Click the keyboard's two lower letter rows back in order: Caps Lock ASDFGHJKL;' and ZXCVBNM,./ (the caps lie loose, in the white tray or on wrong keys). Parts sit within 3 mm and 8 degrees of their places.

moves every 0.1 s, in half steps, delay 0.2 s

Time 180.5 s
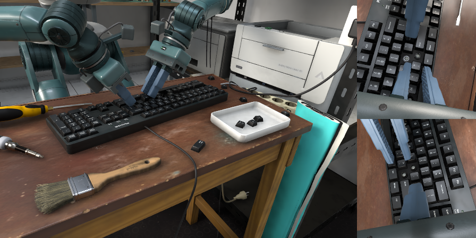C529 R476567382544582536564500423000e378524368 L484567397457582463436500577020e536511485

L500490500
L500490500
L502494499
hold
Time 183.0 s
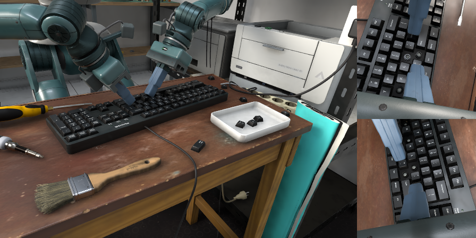C529 R475565382543583536564500423000e377523368 L484567397457582462433500575000e537511487

R462500483 L493470477
R470512486 L487478456
R485520492 L481486440501502502500
R495526497 L482492439501504502500
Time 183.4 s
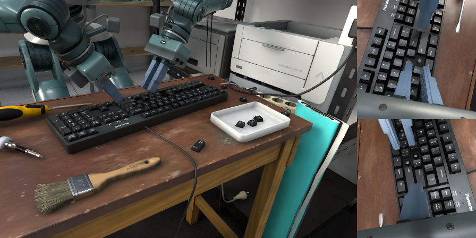C529 R469564379543583536564500423000e370521367 L483562392458583463433500575022e536508481

R497528500 L484498448
R500528500 L489508465
R500532500 L493516480
R500536500 L499514490500500500500
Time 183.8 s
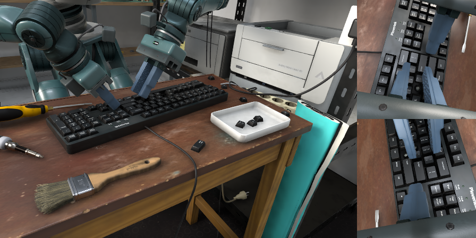C529 R468567378544582536564500423000e370522368 L479562381457583464435499576022e530508471

hold
hold
hold
hold
hold
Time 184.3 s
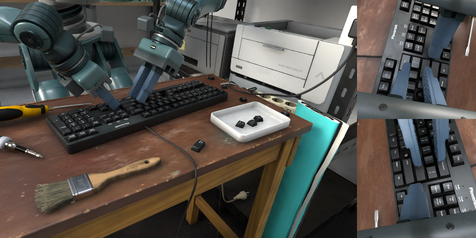C529 R468567378545581537564499423000e369522368 L479563380457583464435499576022e529509470

L503504495
hold
hold
L502502499
hold
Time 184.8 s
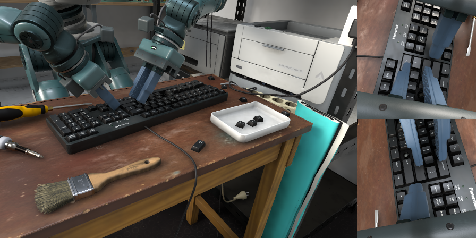C529 R468567378545581537564499423000e369523368 L479563380457583464435499576022e529509470

L503504497
L502514499
L500524500
L500524497
L500520497
L502514499
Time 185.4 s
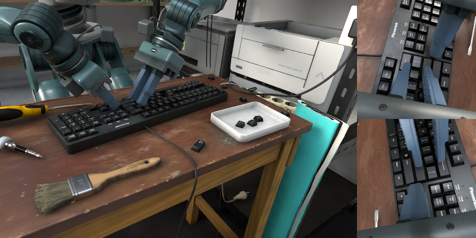C529 R468567378545582537564500423000e369523368 L479566380457583464435500576022e529511470

L502508499
hold
L502506499501502502497
hold
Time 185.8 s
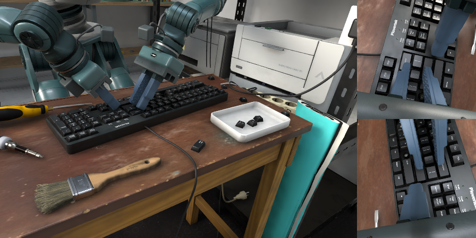C529 R468567378545582537564499423000e369522368 L479567380457582463435500576022e528512470

L502506499502500499500
hold
hold
hold
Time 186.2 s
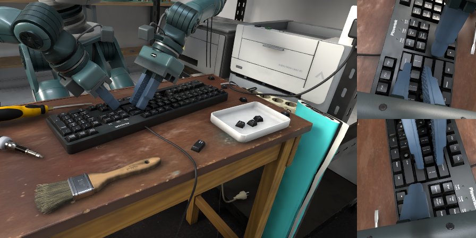C529 R468567378545582537564499423000e369523368 L479567380457583464435500576020e528511470

hold
L502504499
L502502499
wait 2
L502504499501500502496
hold
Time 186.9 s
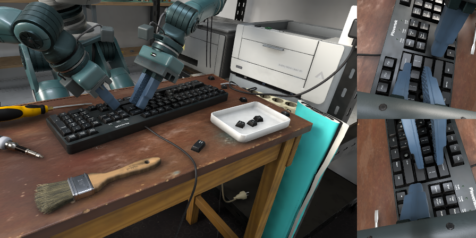C529 R468567378545581537564499423000e369523368 L479567380457583464435500576019e528511470

L502504499501500502496
hold
L502504499500500500496
hold
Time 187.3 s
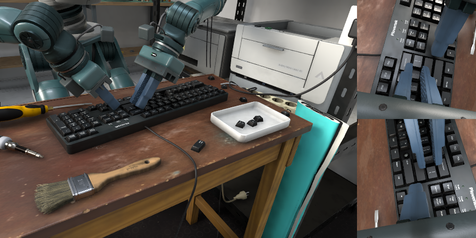C529 R468567378545581537564500423000e369523368 L479567380456582464435499576015e528511470

hold
L502504499502500499490
L502502499499500498500
L502498499496500495500
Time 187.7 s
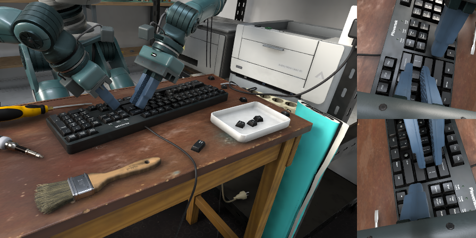C529 R468567378545581537564500423000e369523368 L479567380457582463435500576014e528511470

L500496500495500494500
L500494500493500495500
L502494499493500495500
hold
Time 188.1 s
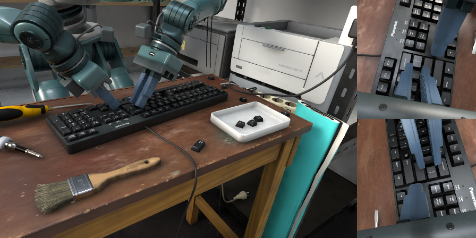C529 R468567378545582537564500423000e369523368 L479566380460582460435506576014e530511471

L502500496499500498500
hold
hold
hold
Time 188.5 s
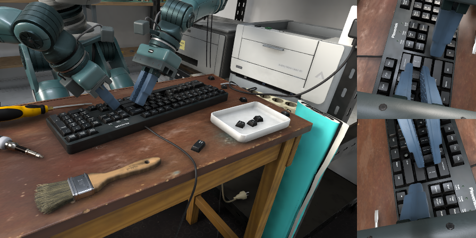C529 R468567378545582537564499423000e369523368 L479565380462582458435508576014e530510471

R500522500 L503498497500500500506
R500512500 L502494499
R500510500 L504484507501500502500
L506478516503500503500
R500508500 L512484529507500505500
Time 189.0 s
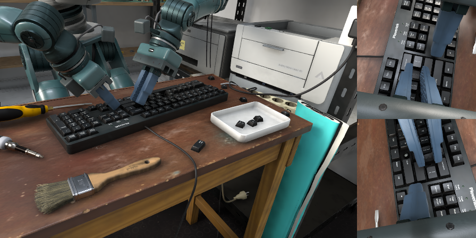C529 R468567378544582537564500423000e370522368 L479564381461582458435508576015e531509472

L515496540509500508500
L513506534508500506500
L508514522504502505500
hold
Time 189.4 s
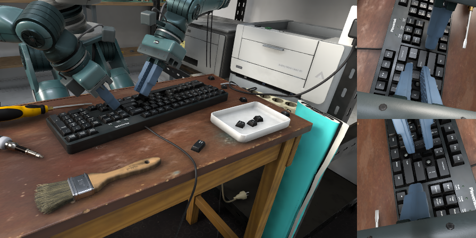C529 R468567378544582536564500423000e370522368 L482562388458583462435501576015e534508477

L501504502501500502500
hold
hold
hold
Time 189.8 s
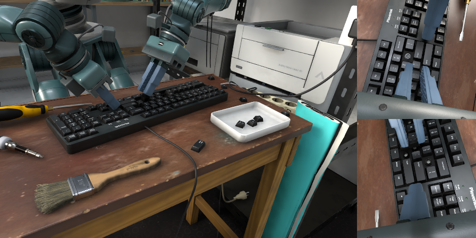C529 R468567378544582536564500423000e370522368 L482563389457582463435500576015e534509478

L500502500
L498502501
hold
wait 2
L500508500500502500500
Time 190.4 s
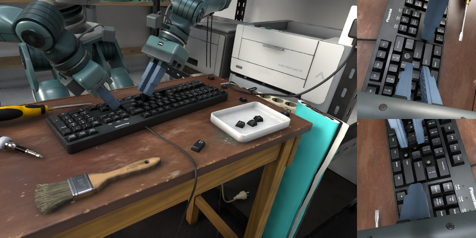C529 R468567378544582536564500423000e370522368 L482563389457582463435500576015e534509478

L500514500500504500500
L500516500
L502516499
L502514499
L500510500500500500510
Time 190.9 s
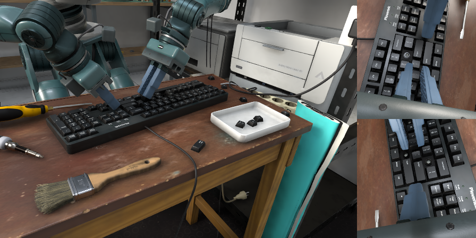C529 R468567378544582536564500423000e370522368 L482565389456582464437500577015e534511478

L500506500500500500505
hold
hold
L502500499
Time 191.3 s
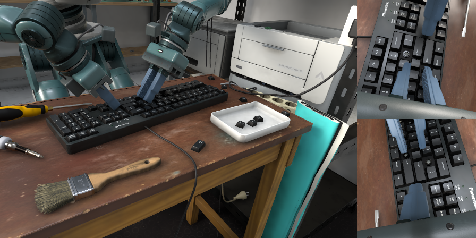C529 R468567378544582536564500423000e370522368 L482567389456582464437500577019e533511478

L500496497
L499492498
L499490498
L502492499
L500494500
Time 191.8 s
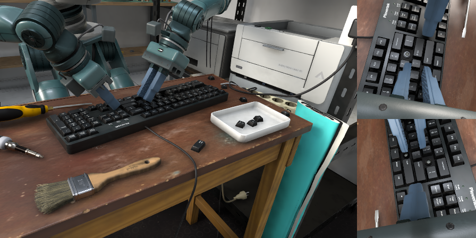C529 R468567378544582536564500423000e370522368 L482566389456582464437500577020e534510478

hold
hold
hold
L502504499500500500481
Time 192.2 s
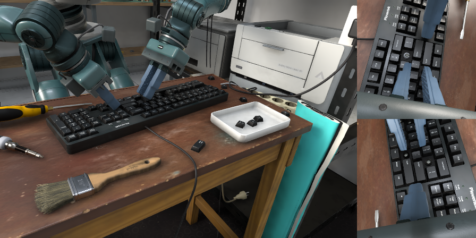C529 R468567378544582536564500423000e370522368 L482565389456582464437500577020e534510478

L502506499
L500506500
L500506500
L500510500
L500516500
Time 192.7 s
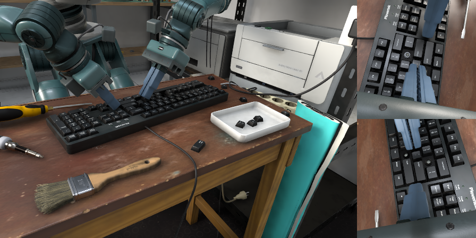C529 R468567378544582536564500423000e370522368 L482566389456582464437500577000e534511478

L500532500
L500548500
L500550500
hold
